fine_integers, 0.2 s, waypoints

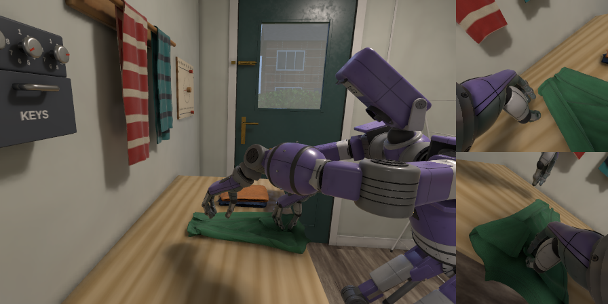R 446 8 19, 2 6 -100, 100 1 2, 11, tips 16 38 122, 21 62 124, 4 65 124, -13 64 121. L 671 103 108, 6 -9 -99, -98 21 -7, 28, tips 15 -25 125, 21 -68 125, 4 -68 125, -13 -69 122. Base. Camera 615 787 449, 5 -98 -21, -100 -6 2
44556,793,1939,-21966,-22090,-843,1055,1586,3802,12159,2097,6229,12403,397,6486,12439,-1279,6413,12128,67121,10304,10769,19652,-24343,1612,2821,1506,-2515,12471,2114,-6836,12537,392,-6837,12536,-1283,-6905,12185,0,0,0

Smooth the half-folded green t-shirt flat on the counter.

44966,844,1939,-21961,-22101,-849,0,1786,5602,11459,1997,5129,12104,397,5786,12239,-1279,6113,12128,67120,10301,10761,19651,-24342,1611,2845,1519,-2495,12474,2119,-6857,12535,394,-6840,12532,-1280,-6908,12182,4,0,0
